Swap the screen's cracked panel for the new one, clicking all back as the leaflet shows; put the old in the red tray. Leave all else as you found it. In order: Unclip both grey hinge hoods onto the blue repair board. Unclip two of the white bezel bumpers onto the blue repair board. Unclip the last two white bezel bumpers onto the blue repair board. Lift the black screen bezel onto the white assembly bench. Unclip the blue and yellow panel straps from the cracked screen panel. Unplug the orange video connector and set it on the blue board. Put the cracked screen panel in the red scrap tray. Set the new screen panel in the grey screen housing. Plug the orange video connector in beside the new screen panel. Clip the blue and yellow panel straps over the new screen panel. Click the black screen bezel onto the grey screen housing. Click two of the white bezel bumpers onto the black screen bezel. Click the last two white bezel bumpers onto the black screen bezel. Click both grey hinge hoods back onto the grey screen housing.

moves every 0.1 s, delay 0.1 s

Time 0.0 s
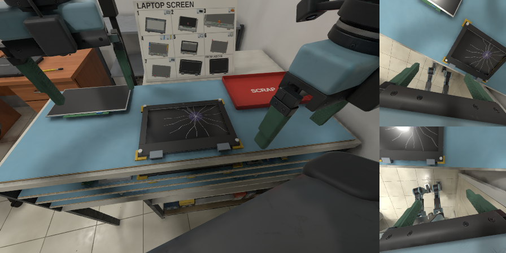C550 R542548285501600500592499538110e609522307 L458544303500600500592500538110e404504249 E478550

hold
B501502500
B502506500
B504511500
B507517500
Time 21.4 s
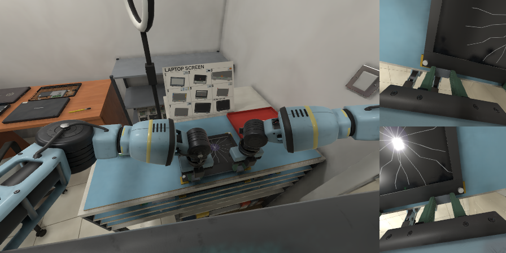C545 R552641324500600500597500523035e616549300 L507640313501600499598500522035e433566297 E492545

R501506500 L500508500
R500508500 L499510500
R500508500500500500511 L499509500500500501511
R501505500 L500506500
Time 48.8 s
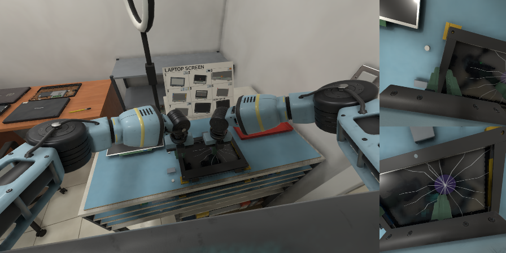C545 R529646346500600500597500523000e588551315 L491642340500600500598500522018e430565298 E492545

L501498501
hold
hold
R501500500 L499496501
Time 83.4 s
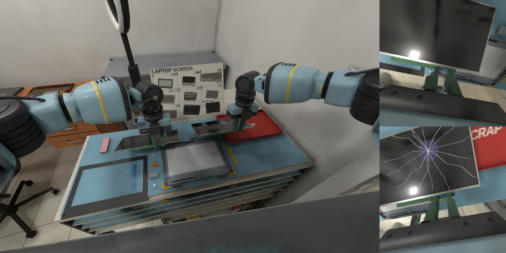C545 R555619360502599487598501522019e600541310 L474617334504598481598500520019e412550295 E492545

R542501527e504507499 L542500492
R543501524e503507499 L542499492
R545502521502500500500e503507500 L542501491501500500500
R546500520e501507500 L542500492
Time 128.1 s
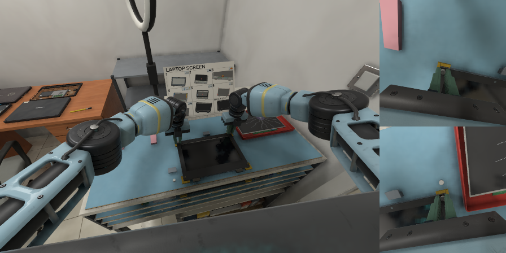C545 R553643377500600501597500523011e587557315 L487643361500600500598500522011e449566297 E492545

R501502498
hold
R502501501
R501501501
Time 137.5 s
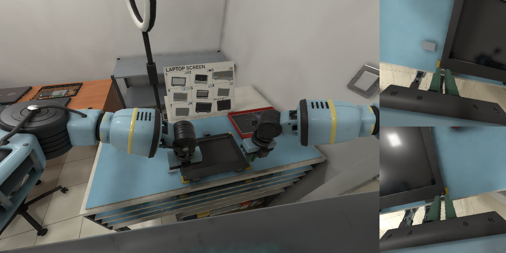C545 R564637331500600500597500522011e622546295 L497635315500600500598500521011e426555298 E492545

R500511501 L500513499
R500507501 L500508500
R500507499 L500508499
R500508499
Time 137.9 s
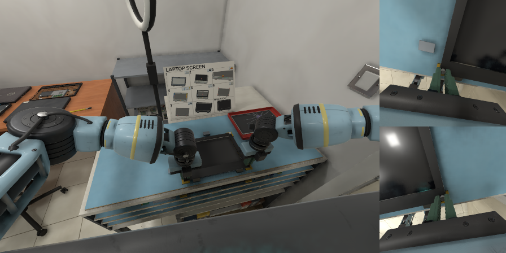C545 R563642331500600500598500522011e620547296 L497641314500600500598500522011e426559298 E492545

R500508499499500500500
hold
hold
R501504497
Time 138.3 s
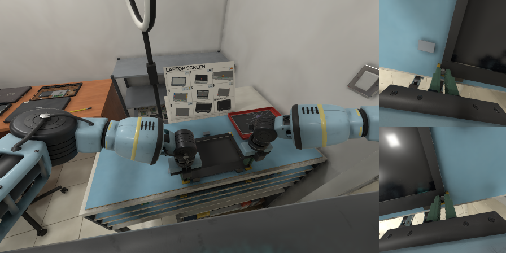C545 R563642331500600501598499522011e620548297 L497642314500600500598500521011e427559298 E492545

R501502497
hold
R502502498
R501502499
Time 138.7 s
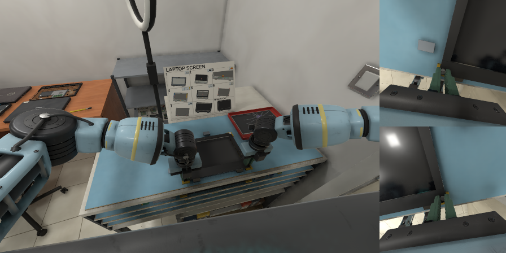C545 R563642331500600501598500522011e620548296 L497642314500600500598500521011e427559298 E492545

hold
R499502499
hold
R499502498
R499502497
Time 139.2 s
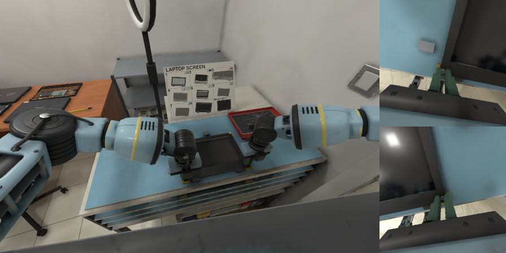C545 R563642331501600500598499522011e620548297 L497642314500600500598500521011e426559298 E492545

R500502496
hold
R501502498
R502502498
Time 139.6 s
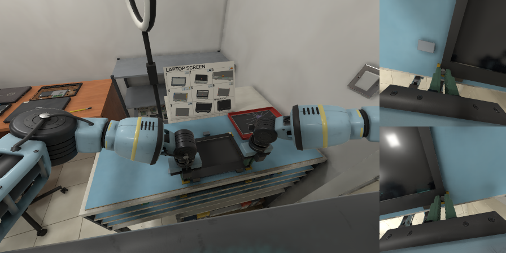C545 R563642331500600501598500522011e620548296 L497642314500600500598500521011e427559298 E492545

R502502499
hold
R501503499
R500504499
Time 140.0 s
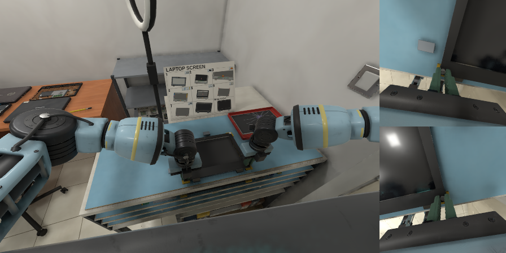C545 R563642331500600500598500522011e621548296 L497642314501600500598499521011e427559298 E492545

R500505499
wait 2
R501504499
R501503499
R501502499
R502502500
R501502500
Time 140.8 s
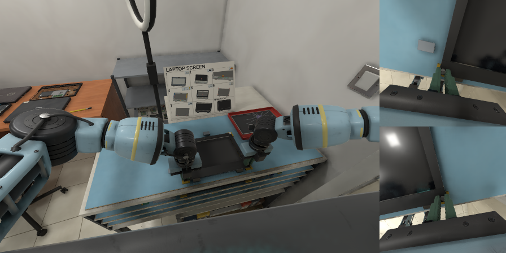C545 R563642331500600500598500522011e620548296 L497642314501600500598500521011e427559298 E492545

R500502501
hold
R499502500
R499502499
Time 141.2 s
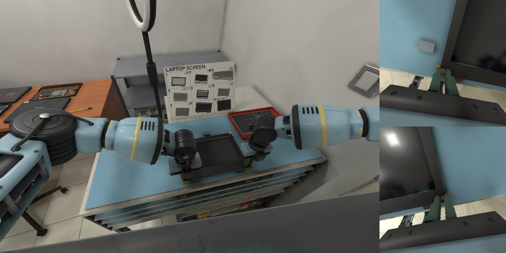C545 R563642331500600500598500522011e620548297 L497642314500600500598500522011e427559298 E492545

R499502498
hold
R500502497
R501502498
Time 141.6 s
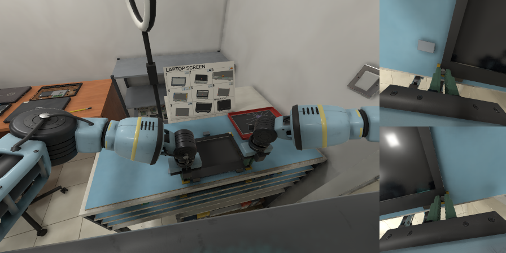C545 R563643331501600501598499522011e620548296 L497642314500600500598500521011e426559298 E492545

R502502498
R502502499
hold
R501504499
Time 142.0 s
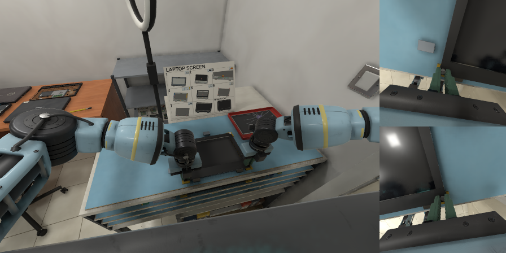C545 R564642331500600500598500522011e621548296 L497642314501600500598499521011e427559298 E492545

R500505499
hold
hold
R501504499
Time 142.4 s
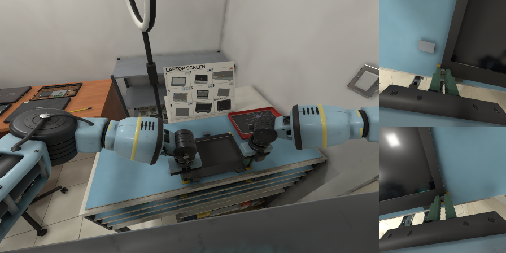C545 R563643331500600500598500522011e620548296 L497642314501600500598500522011e427559298 E492545

R501503499
R501502499
R502502500
R501502500
R500502501
hold
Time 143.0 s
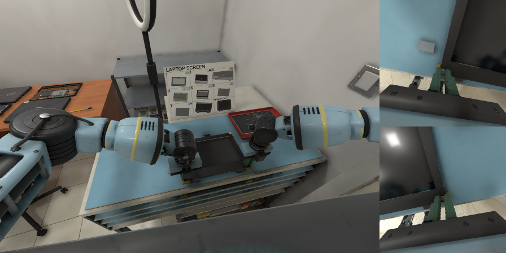C545 R563642331500600500598500522011e621548296 L497642314501600500598500521011e427559298 E492545

R499502500
R499502499
R499502498
hold
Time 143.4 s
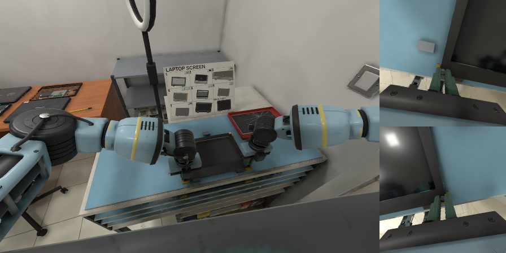C545 R563643331501600500598499522011e620548296 L497642314500600500598500522011e426559298 E492545

R500502497
R501502498
R502502498
R502502499
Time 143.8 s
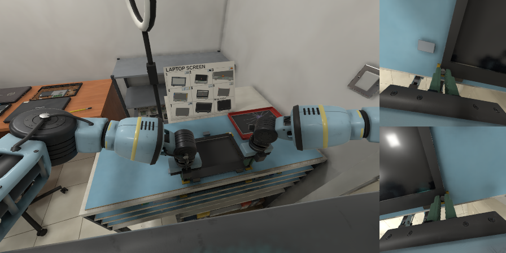C545 R563642331500600501598500522011e621548296 L497642314501600500598500522011e427559298 E492545

R501503499
hold
R500505499
hold
hold
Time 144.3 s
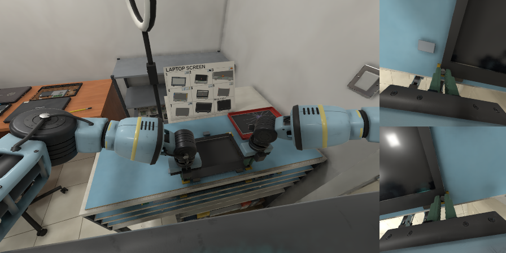C545 R563643331500600500598500522011e621548296 L497642314500600500598500522011e427559298 E492545

R500500499
R501496499
R505493501e502494497
R510493505
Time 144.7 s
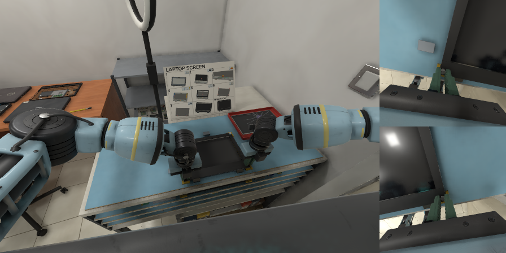C545 R564642330500600500598500522011e621548296 L497642314500600500598500522011e427559297 E492545

R519497511
R527503513
R521509511
R511514506
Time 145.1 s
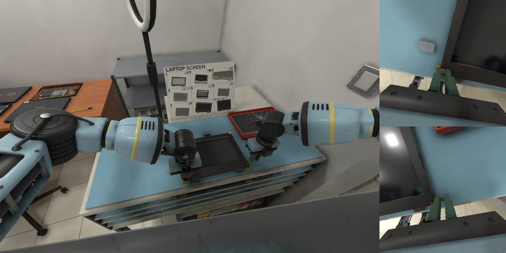C545 R572641336500600500598500522011e624547293 L497642314500600500598500522011e427559298 E492545

R504513502
R501509501500500500511
hold
R499501500
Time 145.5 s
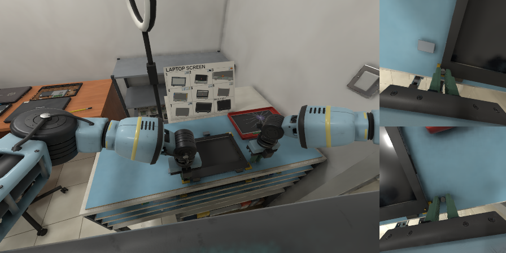C545 R574646337500600500598500522022e623550294 L497642314501600500598500522011e427559298 E492545

hold
hold
hold
R501502498
R501503496
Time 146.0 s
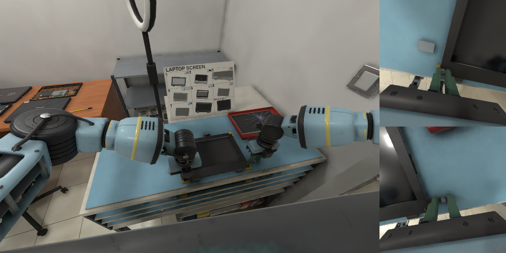C545 R574646336500600500598500522022e623550294 L497642314500600500598500522011e427559298 E492545

R500504497
R500505499
hold
R501503500500500500478
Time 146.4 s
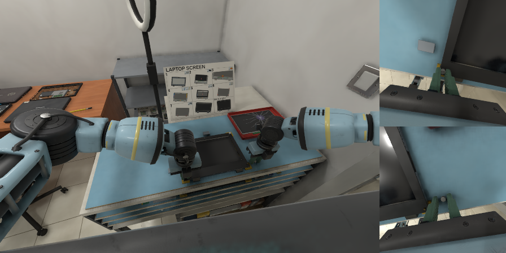C545 R574647336500600500597500522022e623550294 L497643314501600500598500522011e427559298 E492545

hold
hold
R501503500
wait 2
R501495500
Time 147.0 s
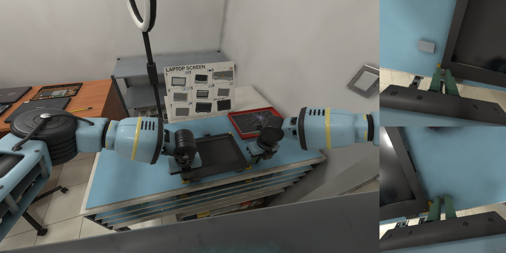C545 R574647336500600500597500522011e624550293 L497643314501600500598500522011e427559298 E492545

R499486499
R487479495
R476479489
R475486489
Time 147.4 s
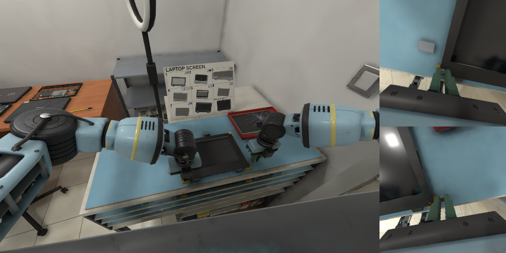C545 R570641334500600500598500522011e624549292 L497642314500600500598500522011e426559298 E492545

R480493492
R489498495
hold
hold
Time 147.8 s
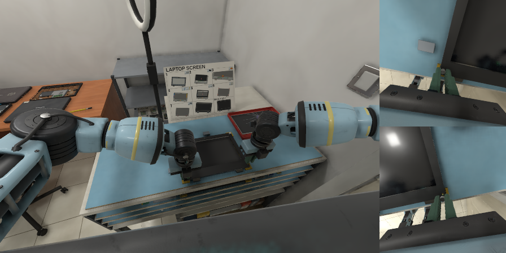C545 R564638330500600500597500522011e622547295 L497642314501600500598500522011e427559298 E492545

hold
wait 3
R500505500
R500509500
R500510500
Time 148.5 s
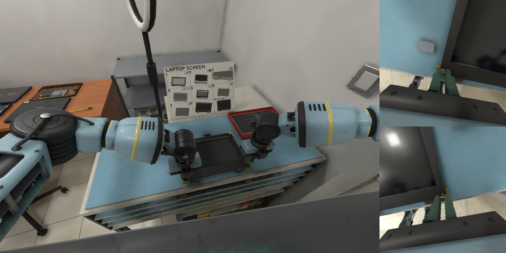C545 R564639330500600500598500522011e622548295 L497642314500600500598500522011e427559298 E492545

R500509500
R500507500
R500505501
R500505501
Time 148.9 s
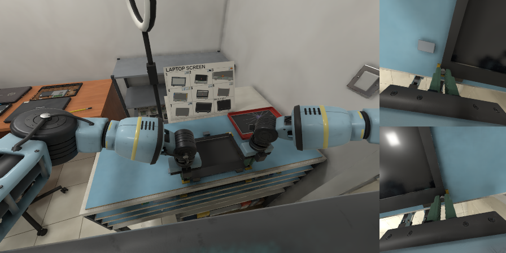C545 R564642330500600500598500522011e621549295 L497642314500600500598500522011e427559298 E492545

R500505500
hold
hold
R500502500500500500510 L500502500500500501510
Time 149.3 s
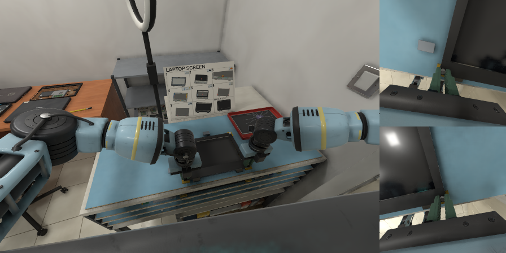C545 R564644330500600500597500522011e621550296 L497642314500600500598500522011e427559298 E492545

R500502500500500500508 L500502500500500501508
hold
hold
R500499500 L500498500
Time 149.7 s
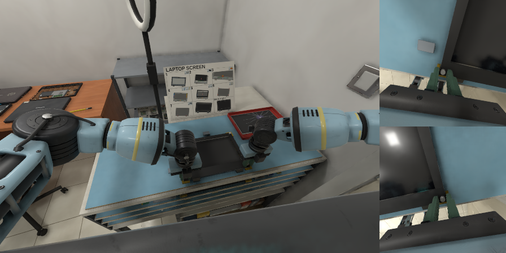C545 R564644330500600500597500522019e621550296 L497643314500600500598500522019e427559298 E492545

R500494500 L500494500
R500489500 L500490500
R500491500 L500491500
R500496500
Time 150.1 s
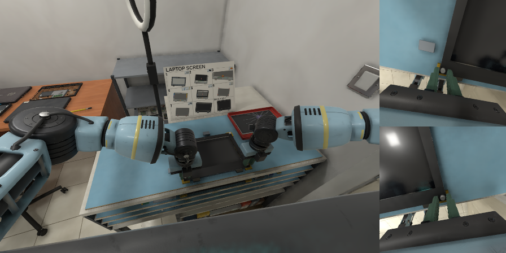C545 R564642330500600500597500522019e622549295 L497641314500600500598500521019e427558298 E492545

L500500500
hold
R500500500500500500481 L500500500500500500481
hold
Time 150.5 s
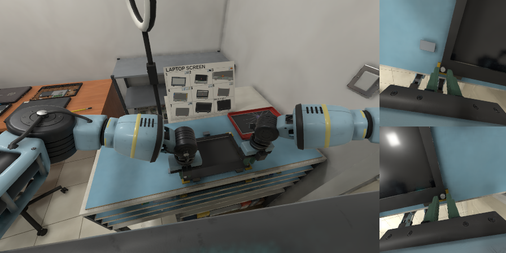C545 R564641330500600500597500522018e622549295 L497640314500600500598500522019e427557298 E492545

hold
hold
R500501500 L500501500
R500504500e497498503 L500505500
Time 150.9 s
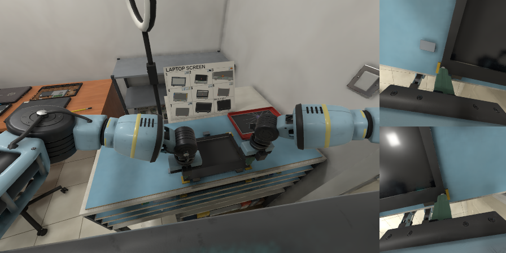C545 R564640330500600500597500522000e622549295 L497640314500600500598500522000e427557298 E492545

R500508500 L500509500
R500510500 L500510500
R500510500 L500510500
R500511499
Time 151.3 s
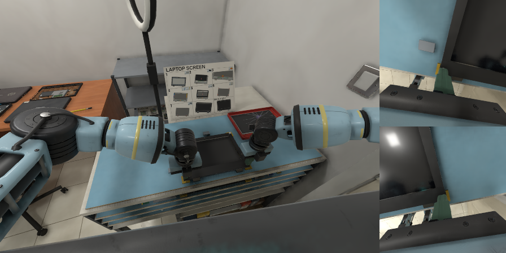C545 R564642331500600500598500522000e621549296 L497642315500600500598500522000e427559299 E492545

hold
L500510500
hold
R500509500 L500508500
R500500500 L499499500
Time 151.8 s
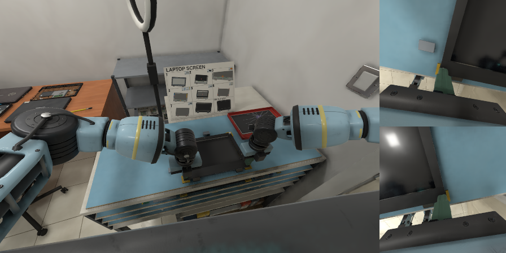C545 R564643331500600501598499522000e621549297 L497642315500600500598500522000e427559299 E492545

R497490502499500500540 L496489502500500500540
R487482514500500500540 L483480509500499500540e483483498
R475480527501500500540 L470478516500499499540e474481495
R468489535500500500531 L468488516500500499530
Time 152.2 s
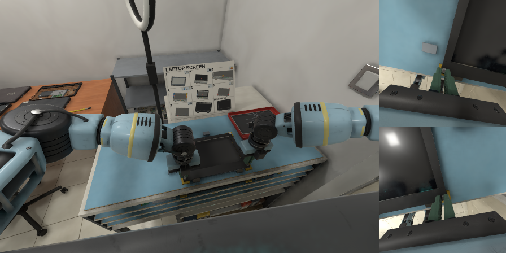C545 R561638332500600500598500522015e619547297 L494637315499600500598500522016e423555297 E492545

R465497539 L475496513499500500500
R465500540e458503526 L487499507
R466500539e456504523 L497500502
R465499539e455507520
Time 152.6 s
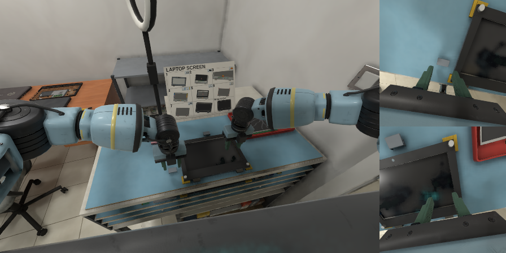C545 R547636349501600499598500522046e603548308 L483634321500600500597500522046e415552295 E492545

R465499539e453510517
R465501538e450512514
R467500537e449512511
R474500530e456512506
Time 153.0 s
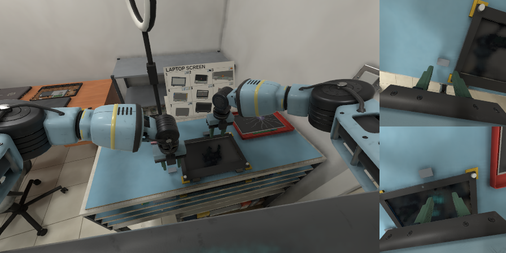C545 R531635366501600499598500522046e582552316 L483634321500600500597500522046e415552296 E492545

R483501520e467510503
R491500511
hold
hold
